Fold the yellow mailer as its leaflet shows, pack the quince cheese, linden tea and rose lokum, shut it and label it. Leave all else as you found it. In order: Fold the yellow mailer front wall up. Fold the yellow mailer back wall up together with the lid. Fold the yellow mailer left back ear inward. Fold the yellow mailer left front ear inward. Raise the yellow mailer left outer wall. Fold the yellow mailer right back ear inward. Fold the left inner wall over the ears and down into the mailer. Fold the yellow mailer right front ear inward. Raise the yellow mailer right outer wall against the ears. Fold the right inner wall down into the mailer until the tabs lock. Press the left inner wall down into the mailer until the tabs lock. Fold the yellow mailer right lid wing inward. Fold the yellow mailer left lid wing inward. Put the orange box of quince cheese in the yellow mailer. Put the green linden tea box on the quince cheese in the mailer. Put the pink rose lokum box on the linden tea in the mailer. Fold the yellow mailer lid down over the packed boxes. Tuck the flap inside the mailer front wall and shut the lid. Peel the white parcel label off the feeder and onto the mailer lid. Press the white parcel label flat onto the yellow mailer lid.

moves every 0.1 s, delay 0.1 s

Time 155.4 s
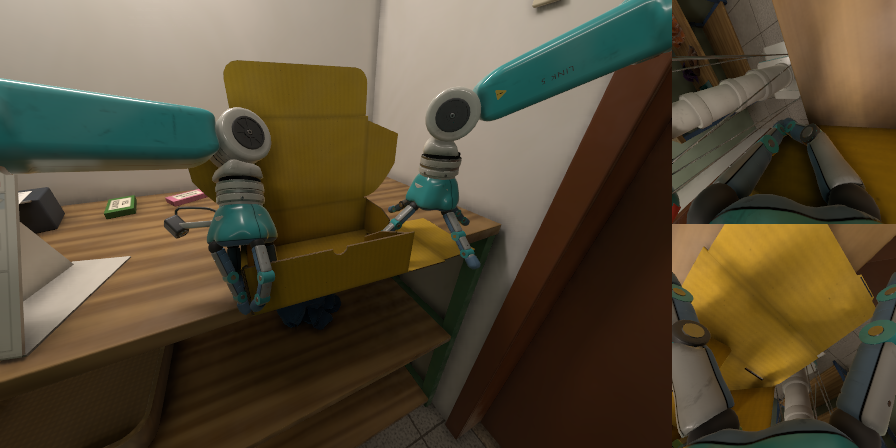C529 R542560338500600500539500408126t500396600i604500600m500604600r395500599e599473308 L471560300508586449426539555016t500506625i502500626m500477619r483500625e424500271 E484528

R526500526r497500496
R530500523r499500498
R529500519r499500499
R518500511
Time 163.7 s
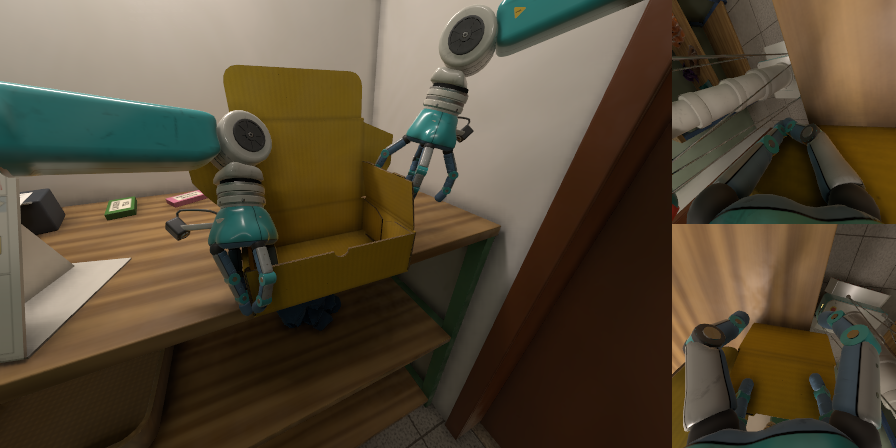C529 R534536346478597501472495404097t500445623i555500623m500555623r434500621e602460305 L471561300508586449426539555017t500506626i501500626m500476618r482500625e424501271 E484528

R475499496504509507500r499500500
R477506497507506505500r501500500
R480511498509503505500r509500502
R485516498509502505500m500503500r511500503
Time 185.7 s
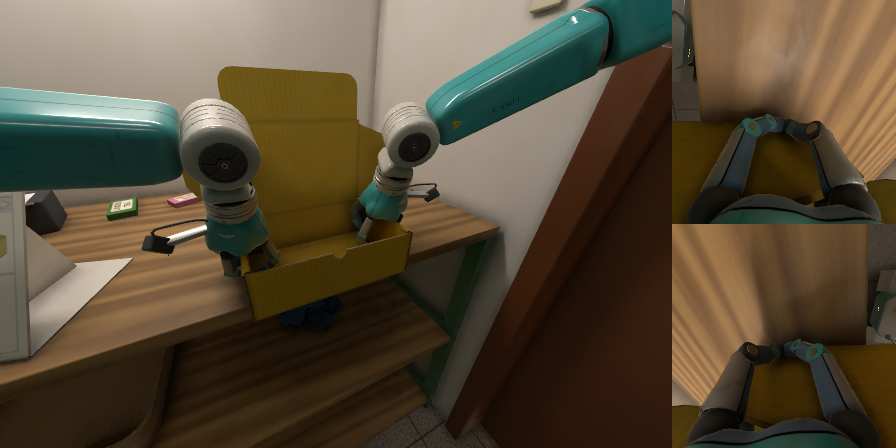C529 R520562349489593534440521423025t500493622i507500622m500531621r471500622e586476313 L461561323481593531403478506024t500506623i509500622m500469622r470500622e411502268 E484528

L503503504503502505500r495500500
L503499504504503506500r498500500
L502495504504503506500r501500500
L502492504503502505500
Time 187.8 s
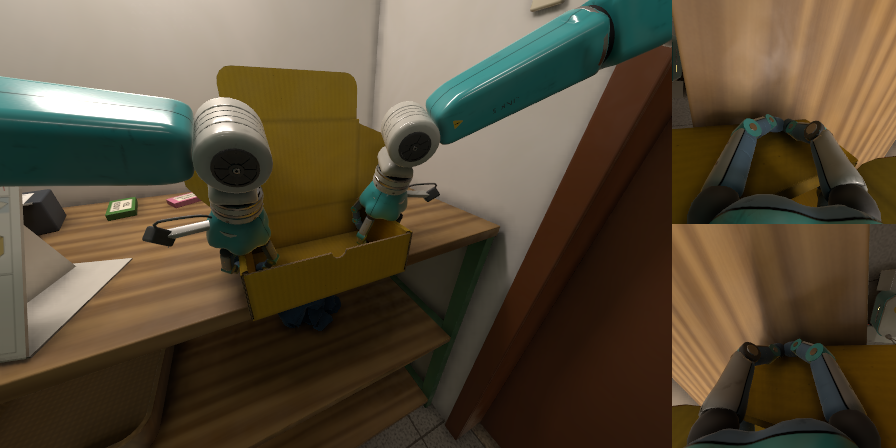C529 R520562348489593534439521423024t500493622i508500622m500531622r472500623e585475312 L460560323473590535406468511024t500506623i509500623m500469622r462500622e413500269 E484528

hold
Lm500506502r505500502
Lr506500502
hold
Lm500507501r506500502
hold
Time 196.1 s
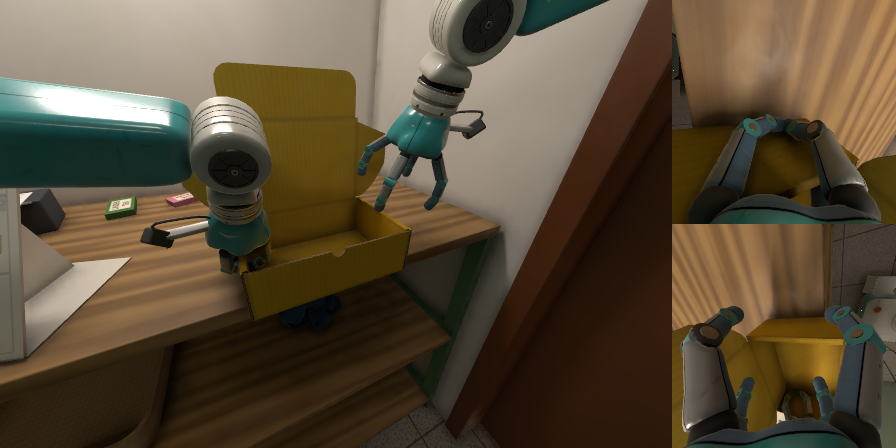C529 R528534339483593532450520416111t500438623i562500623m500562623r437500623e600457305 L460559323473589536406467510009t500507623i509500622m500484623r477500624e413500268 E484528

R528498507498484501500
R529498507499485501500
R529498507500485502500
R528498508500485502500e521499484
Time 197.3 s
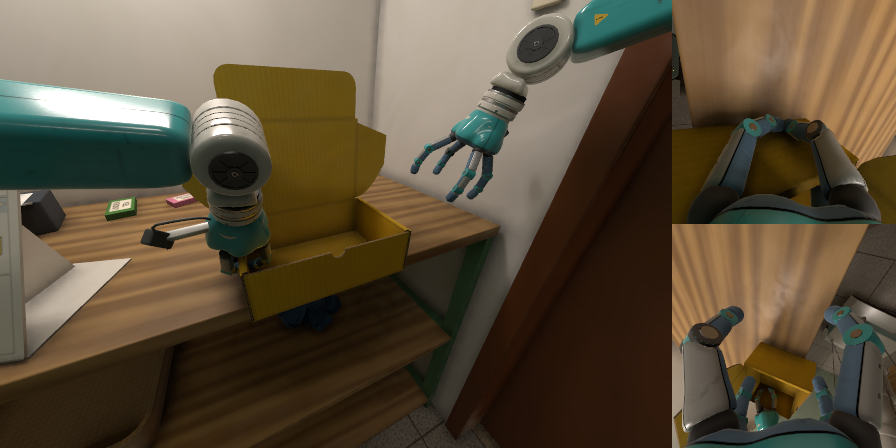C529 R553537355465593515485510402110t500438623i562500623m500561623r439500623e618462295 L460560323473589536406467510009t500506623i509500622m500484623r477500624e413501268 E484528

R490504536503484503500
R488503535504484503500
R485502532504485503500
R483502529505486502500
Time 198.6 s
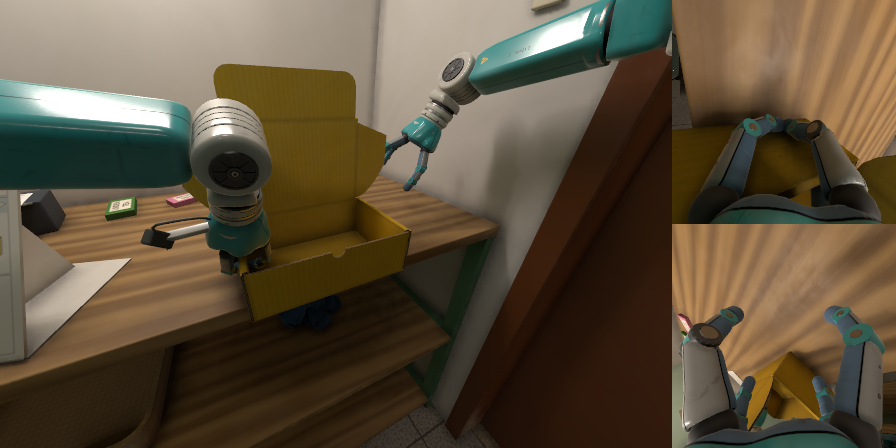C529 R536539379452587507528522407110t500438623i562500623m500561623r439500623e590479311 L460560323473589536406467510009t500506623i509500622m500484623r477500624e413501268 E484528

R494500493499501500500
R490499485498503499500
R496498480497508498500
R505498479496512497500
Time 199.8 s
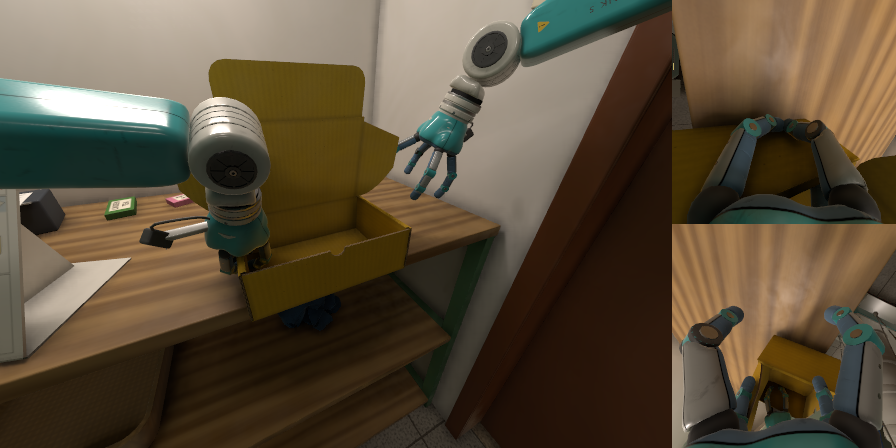C529 R539537355466593516481510402110t500438623i562500623m500561623r438500623e608461302 L460559323473589536406468510009t500507623i509500622m500484623r477500624e412500268 E484528

R490498479498508497500
R485498482499505497500r499500500
R480498485499503497500
R477498489498503497500r498500500
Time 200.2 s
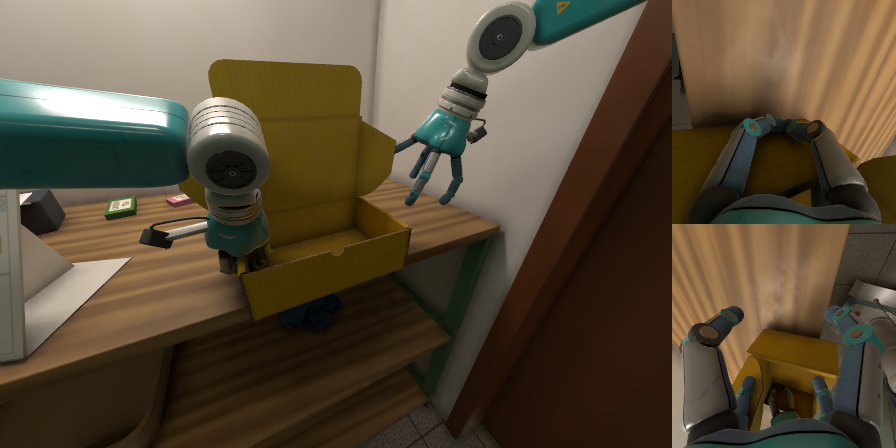C529 R536536345472594518468509406110t500438623i562500623m500561623r439500623e607456301 L460559323473589536406468510009t500507623i509500622m500484623r477500624e412500268 E484528

R475499493498503498500
R474499496499502498500r496500500
R474499501
R474500507r495500499
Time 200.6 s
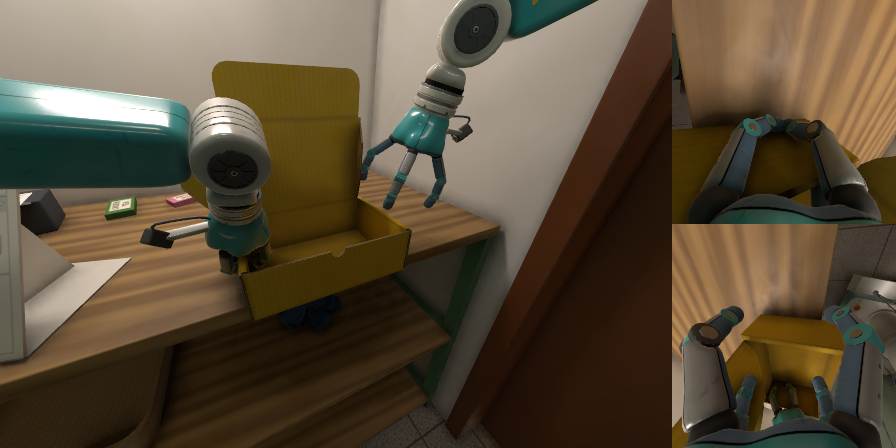C529 R525535341477596518464509407110t500438623i562500623m500561623r440500624e596455306 L460559323473589536406467510009t500507623i509500622m500484623r477500624e413500268 E484528

R477500511
R482501514
R487500516r494500499
R491500516
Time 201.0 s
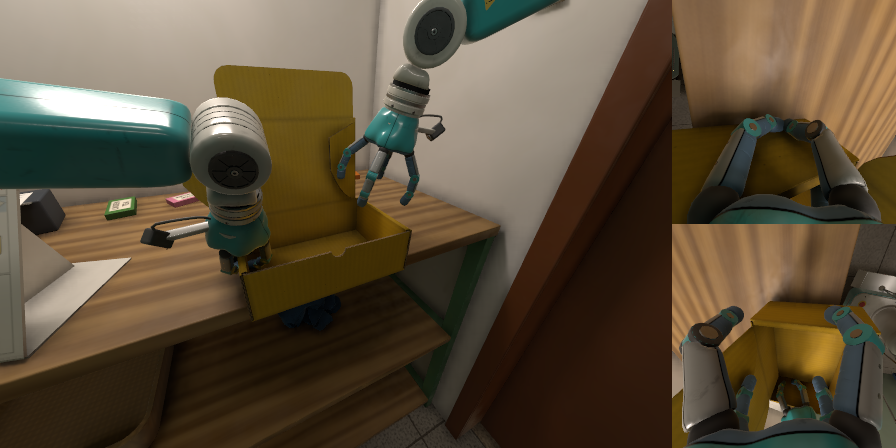C529 R517536345477596518464509407110t500438623i562500623m500561623r440500624e590456309 L460560323473589536406467510009t500507623i509500622m500484623r477500624e413500268 E484528

R495500511r494500498
R499500504
R507500493r493500498
R515500485r493500498e515491494
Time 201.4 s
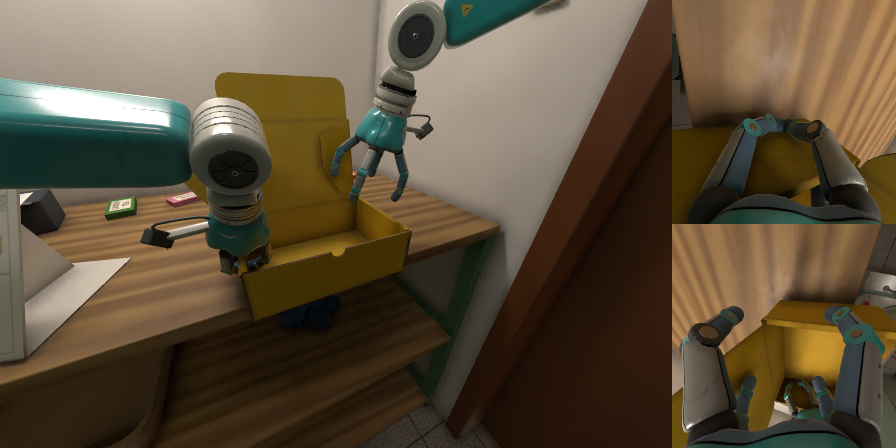C529 R514536349477596518464509407110t500438623i562500623m500561623r440500624e587458310 L460560323473589536406467510009t500507623i509500622m500484623r477500624e413500268 E484528

R522499485
R526499489500500501500
R532500493500498501500r498500499
R535500496500497501500r499500500
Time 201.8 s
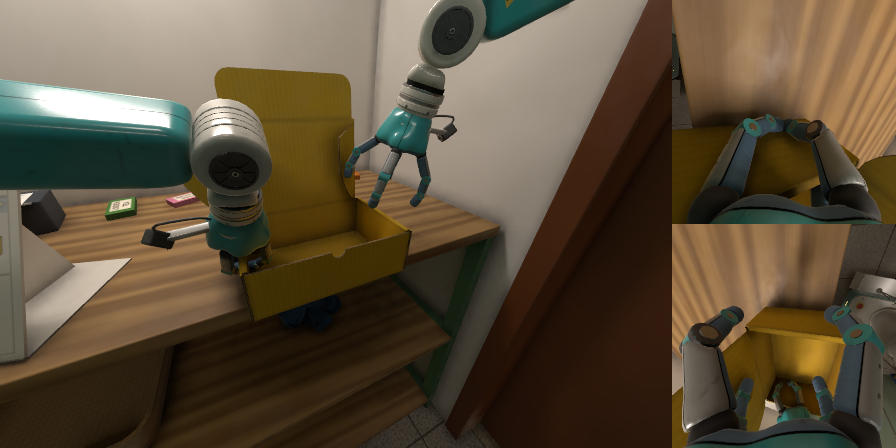C529 R525535342476595518465509407110t500438623i562500623m500561623r434500622e600455304 L460560323473589536406467510009t500507623i509500622m500484623r477500624e413501268 E484528

R534496493499497501500r503500501
R531491488498498499500r504500501
R528487485497498497500r504500501
R524486484496499497500
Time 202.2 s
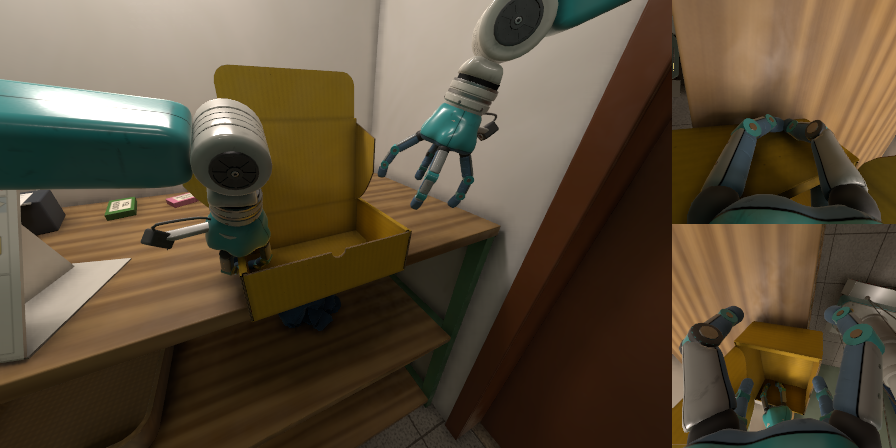C529 R538534338475595516468508406110t500438623i562500623m500561623r435500622e610453298 L460560323473589536406467510009t500507623i509500622m500484623r477500624e413501268 E484528

R514490490
hold
hold
hold
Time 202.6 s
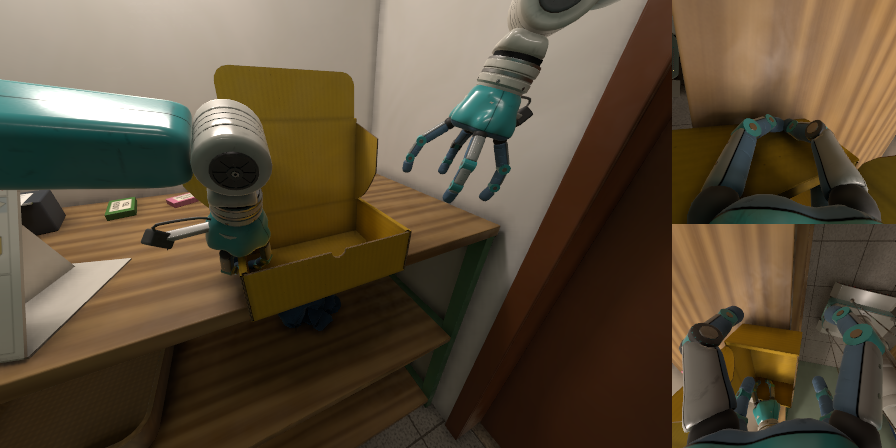C529 R545529333477596513469505405110t500438623i562500623m500561623r437500623e616451294 L460560323473589536406467510009t500507623i509500622m500484623r477500624e413501268 E484528

hold
hold
R492500505498502498500 L499515498t500489494i487500492m500515492r518500492
R484501508496504496500 L499512499502500502500t500483489i478500485m500525485r528500485
R480500510496505496500e475497516 L499508499t500478484i472500478m500531478r534500478
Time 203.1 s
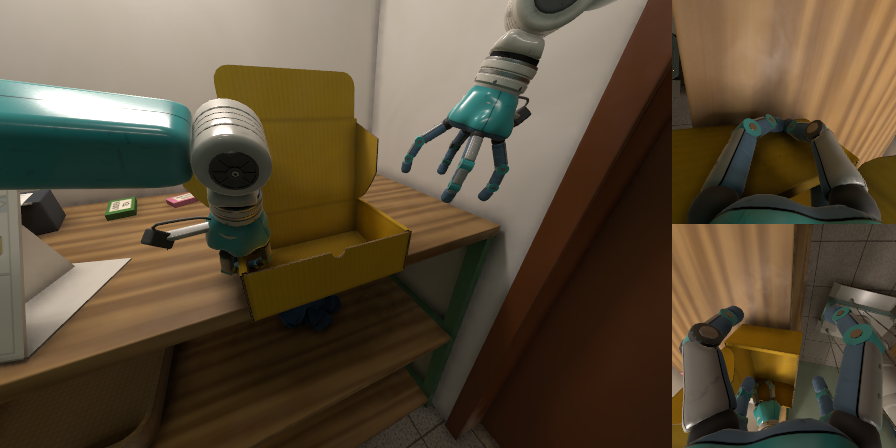C529 R543530334478597512468504405110t500438623i562500623m500561623r438500623e614451295 L460560323473589536406467510009t500506623i508500622m500484623r477500624e413501268 E484528

R481500509497505497500e474497515 L500505500i472500478r534500478
R482500508497505497500 L500501500
R482500508497505496500 L501498502
R481500508497505496500 L506498507502500501500
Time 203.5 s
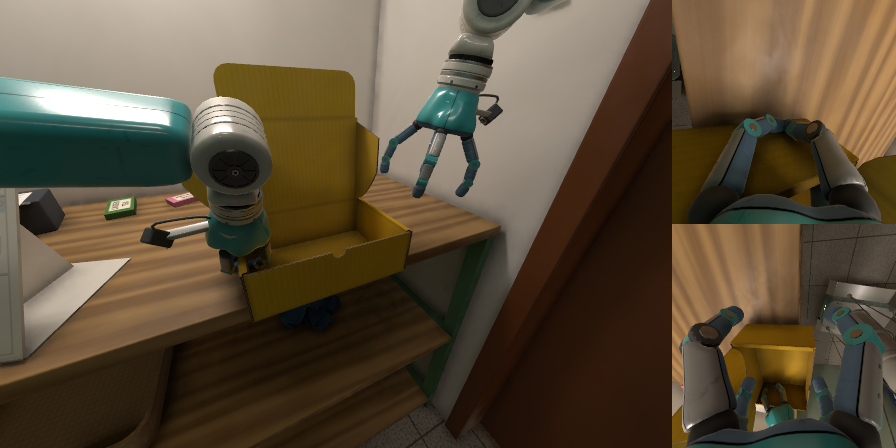C529 R536530337485598508461502408110t500438623i562500623m500561623r438500623e603450301 L460559323473589536406467510008t500506623i508500622m500485623r478500624e413500268 E484528

R481499507497505496500 L512499512
R482499507497505496500 L515499514
R482500508497505496500 L515499515501501501500
R481500507497505496500 L515499515
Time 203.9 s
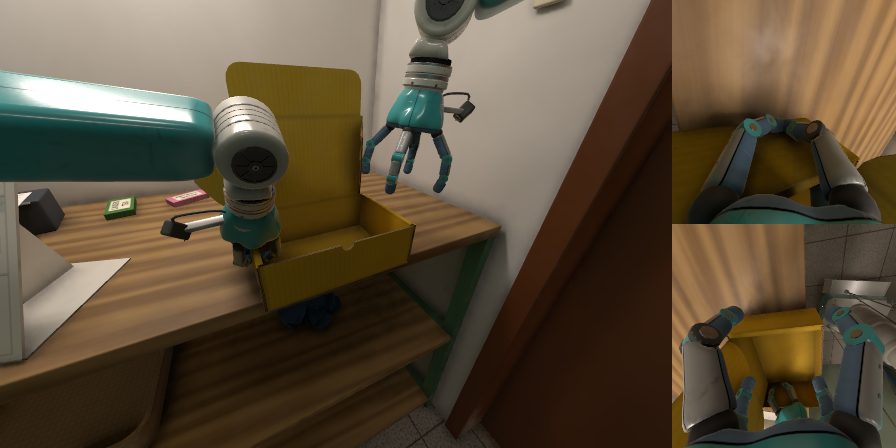C529 R527530341492600504453500412110t500438623i562500623m500561623r438500623e589452307 L465559328472589536406466511008t500506623i508500622m500485623r479500624e421499270 E484528

R482500507498505496500 L515499515501501500500
R482500507498506496500 L515499514r532500479
R484502507498505496500 L513499514501501501500
R490516504 L513499515
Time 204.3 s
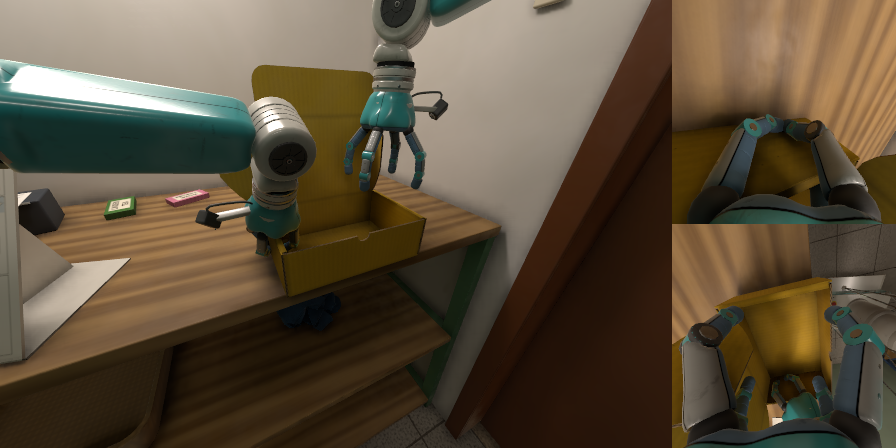C529 R519531345499600501445500416110t500438623i562500623m500561623r438500623e577454310 L471559335473589537407467512008t500506623i508500622m500485623r479500624e430499272 E484528

R497531501 L513499514502501500500
R501538499500501500500 L509499508
R500538499
R500538499t500500501
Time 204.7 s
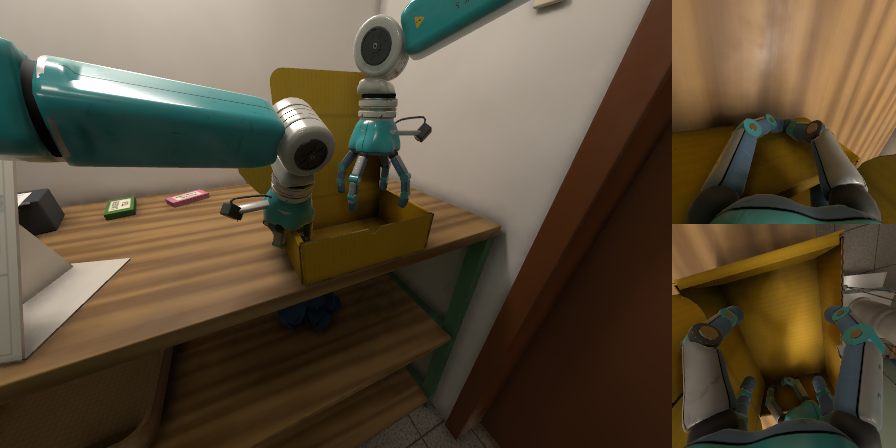C529 R517544346500600500444500417110t500438623i562500623m500561623r438500623e574463312 L475559340474589537407467514008t500506623i508500622m500485623r479500623e436498272 E484528

R501536500
R501527499
R500516499
R500511499
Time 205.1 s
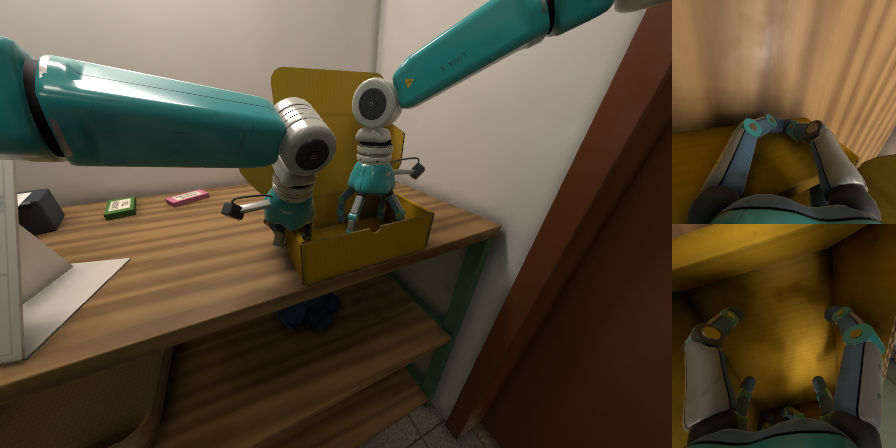C529 R517558346500600500444500417110t500438624i562500623m500561623r438500623e572470313 L475559339474589538407467514008t500506623i508500622m500485623r479500623e436498272 E484528

R500511499t500500499
R500511500 Lt500484490i479500486m501524486r525500487
R500510499 Lt500483489i478500485m501525485r525500486
R501506499 Lt500481488i475500483m501528482r528500484
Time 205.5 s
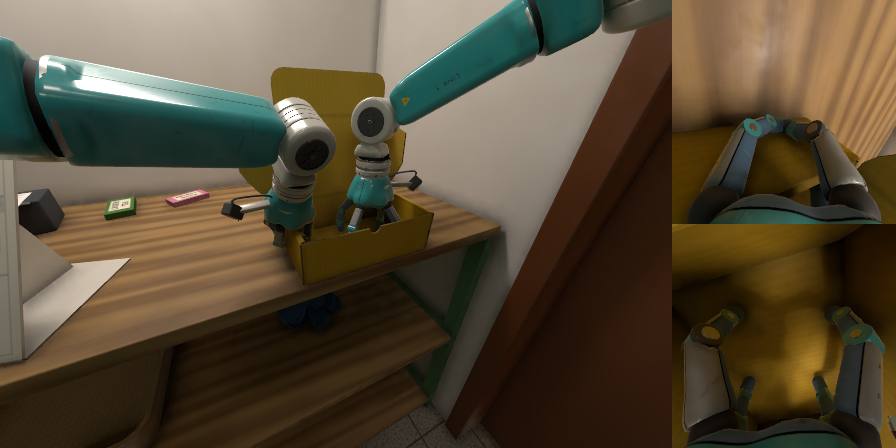C529 R517563346500600500444500417109t500439623i562500623m500561623r438500623e571473313 L475559339474589537407467513008t500506623i508500622m500485623r480500624e436498272 E484528

Lt500479485i473500479m501530479r530500481
Rt500500501 Lt500478484i472500477m501532477r532500479
Lm501532477
Ri499500501 L501498500t500483489i478500484m501525484r525500486
L502497500t500494497i492500496m500509496r509500497
Ri498500501 L503496500t500501500i501500500m500499500r499500500
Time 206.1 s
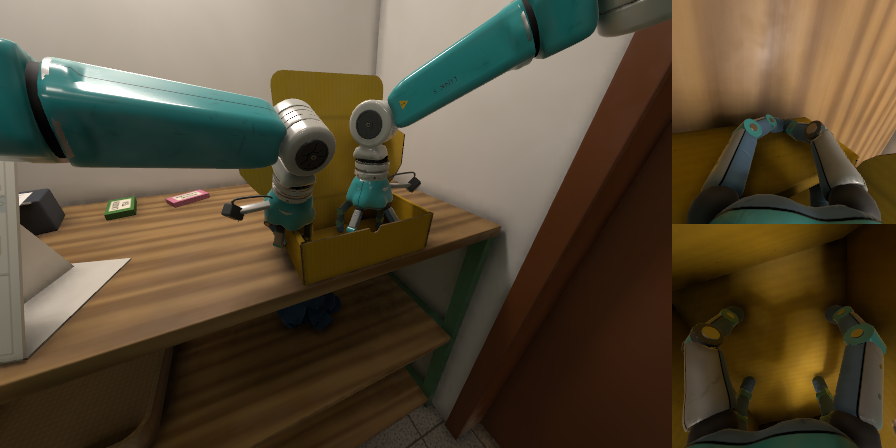C529 R517563346501600500444501417110t500438623i563500623m500562623r438500623e570473313 L475559340474589537407467514008t500506623i508500622m500485623r480500624e436498272 E484528

L504492499t500502500i502500500m500498500r498500500
Rm500501500 L506488496t500503499i503500499m500497499r497500499
L507482493t500503499i503500499m500496499r496500499
Rt500499500 L508476490t500517499i512500499m500488500r488500499
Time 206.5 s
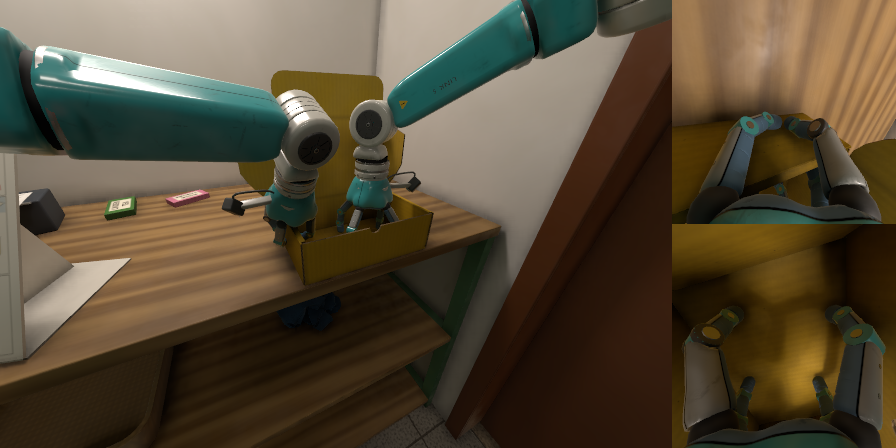C529 R517563346501600500444501417110t500438624i563500623m500562623r438500623e570473313 L476556339473589538407466513015t500510624i513500623m500482623r477500624e436497272 E484528

L510470487t500523498i522500498m500481500r482500499
L512465485t500530498i533500497m500475500r476500500
Ri497500501 L510464485t500528499i538500496m500472500r473500500
L508466486t500526501i530500500m500471500r472500500
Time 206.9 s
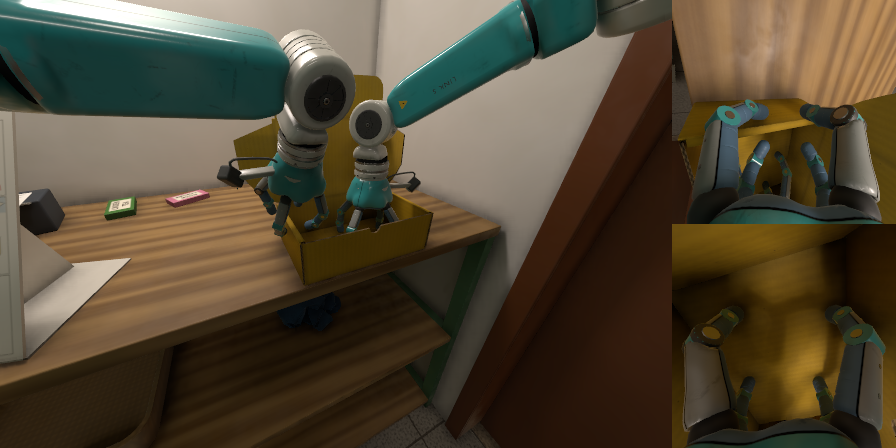C529 R517563346501600500444501417110t500438624i562500623m500562623r438500623e570473313 L480543333474588539407466513061t500536622i537500622m500462623r458500623e434492274 E484528

Rt500499499 L498479486498504499500t500521501i520500502m500477500r477500500
L487491486497509498500i509500502m500487499r488500499
L481497486498511497500m500497499r498500499e464499496
L482497486498510496500r504500500
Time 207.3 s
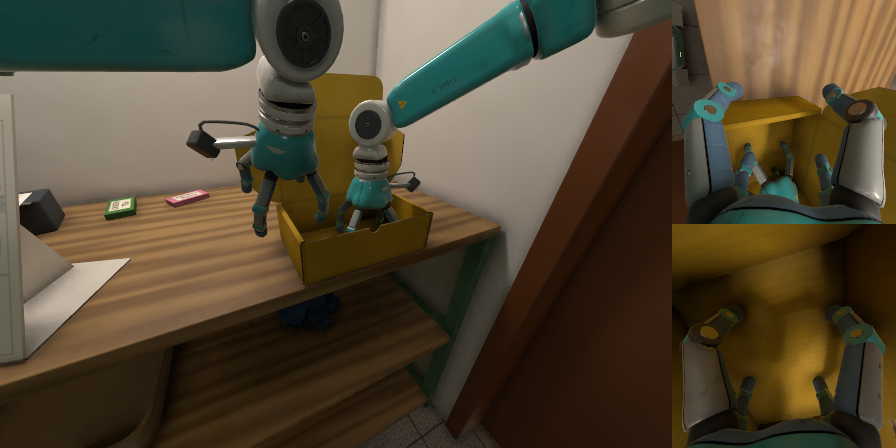C529 R517563346501600500444501417111t500438623i562500623m500562623r438500623e570473313 L478535327479590539408469522110t500561623i562500623m500437623r433500624e427488274 E484528

Rt500501500m500499500 L482497486498510496500m500501500r504500500
L481496486499511496500r503500500
L481496486499511497500
Ri496500501 L482497487499511497500
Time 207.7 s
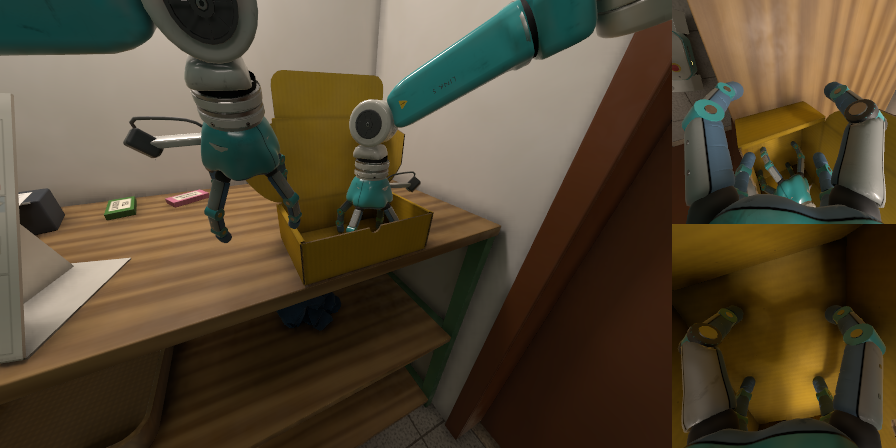C529 R517563346501600500444500417110t500438623i562500623m500562623r438500623e570473313 L469534320492591540411475539110t500562623i562500623m500438623r438500623e408488269 E484528

L482497487499511497500
L481497487500510496500
L481498488500510496500
Ri496500502r500500501 L480498490500509497500
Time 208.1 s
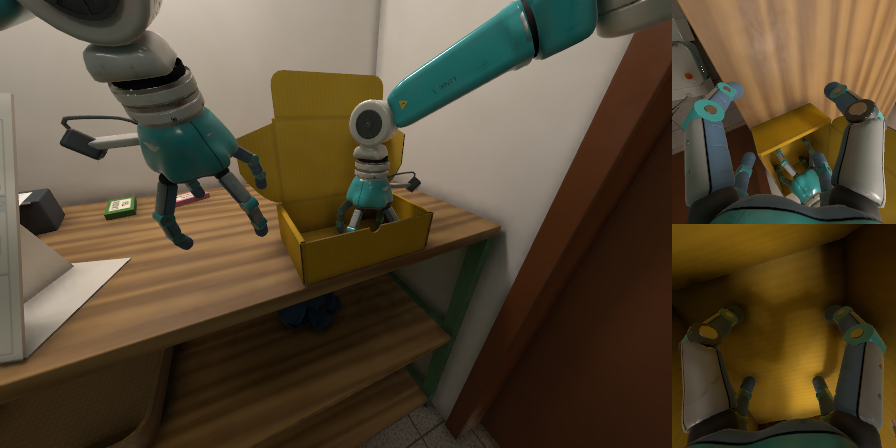C529 R517563346501600500444500417110t500438623i562500623m500562623r438500623e570473313 L461533315503592540418480553110t500562623i562500623m500438623r438500623e394489262 E484528

L481500495500506496500
L481502500500503496500
L482504506499500497500
L484505510498497497500
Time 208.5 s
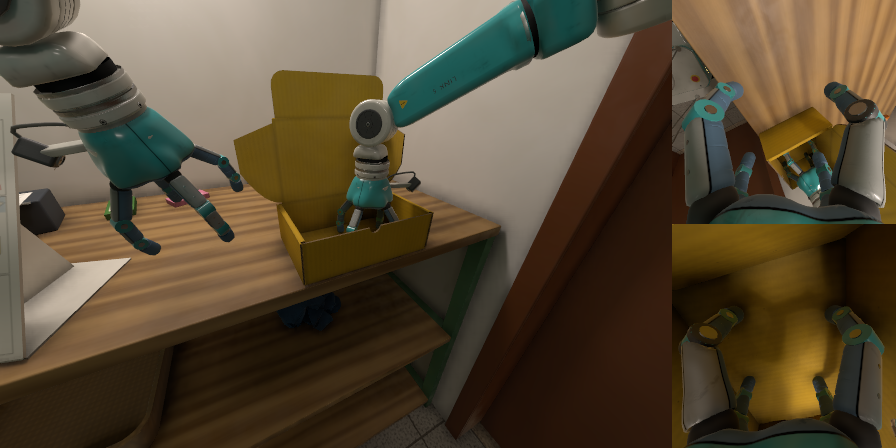C529 R517563346501600500444500417110t500438623i562500623m500562623r438500624e570473313 L452534314510591539420484558110t500562623i562500623m500438623r438500623e386490256 E484528

L486505512498495498500
L485505514499496498500
Ri495500501 L484504521501504499500
Rr500500499 L482503529503513500500
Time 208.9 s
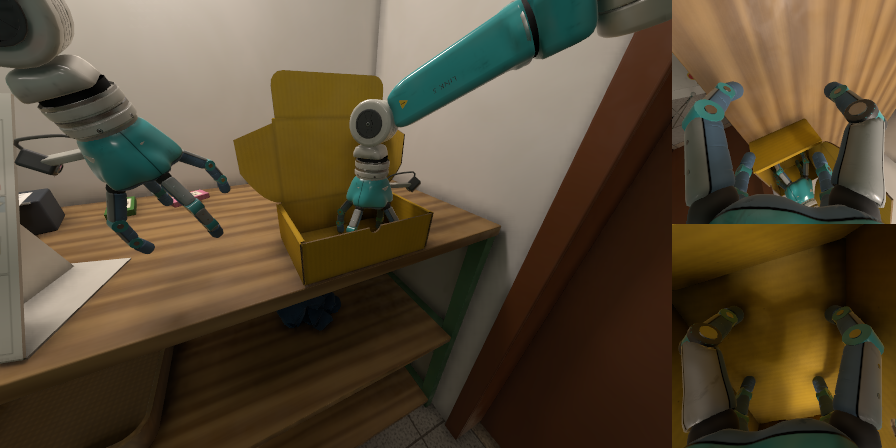C529 R517563346501600500444500417110t500438623i562500623m500562623r438500624e570473313 L447537320512592538417488555110t500562623i562500623m500438623r438500623e384491255 E484528

L482501532505517500500
L484501532506516500500
L489501532505514500500
L493500532505513501500
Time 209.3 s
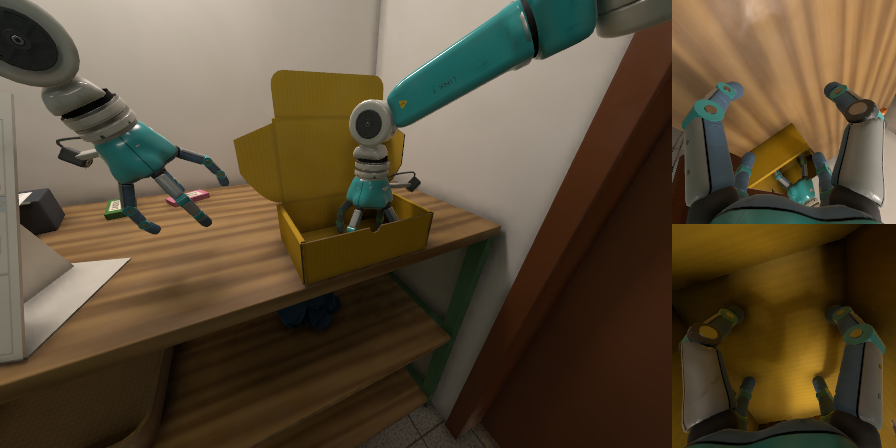C529 R517563346501600500444500417110t500438623i562500623m500562623r438500623e570473313 L439538333521589540432484572110t500562623i562500623m500438623r438500623e384491254 E484528

L494500532505512501500
Rt500500501 L496501529504511501500
Rr501500501 L507500521503508501500
L517499511502504501500
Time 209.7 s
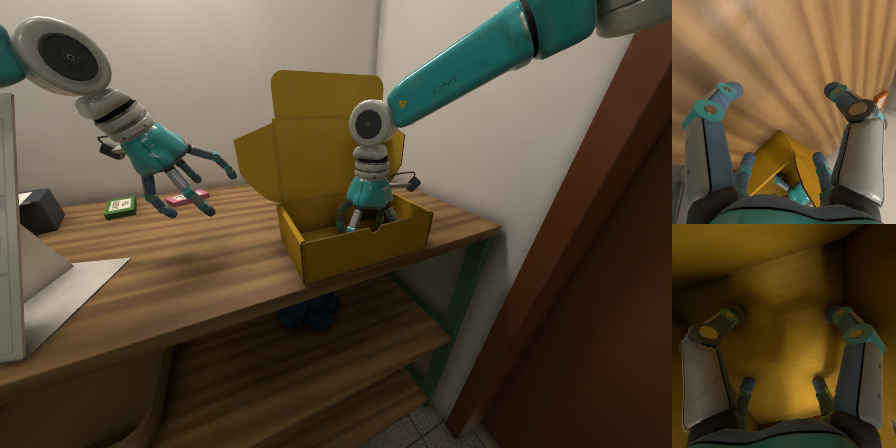C529 R517563346501600500444501417110t500438623i562500623m500562623r438500623e570473313 L439539347528587541446478582110t500562623i562500623m500438623r438500623e393492261 E484528

L514499504
L504499501501500500500
L500499500
hold
